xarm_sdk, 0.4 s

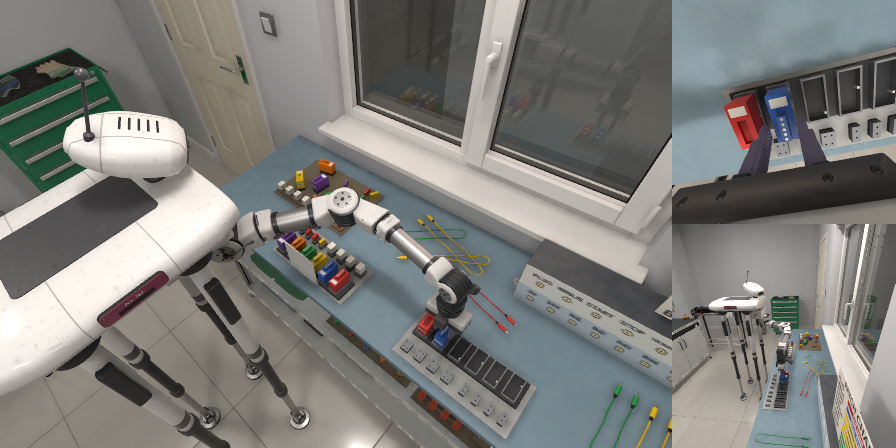R 502 -586 96, -1 0 -100, -2 -100 0, 33. Base. Camera 6 -773 1127, 43 51 -75, 67 -73 -10
arm.set_servo_cartesian([502.0, -586.1, 95.8, 179.9, 0.4, -1.0])
arm.set_gripper_position(253)
base.move(0.0, 0.0, 0.0)

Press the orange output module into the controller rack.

arm.set_servo_cartesian([513.7, -558.1, 130.0, 179.8, 0.3, -3.7])
arm.set_gripper_position(338)
base.move(-0.1, 0.0, 0.0)
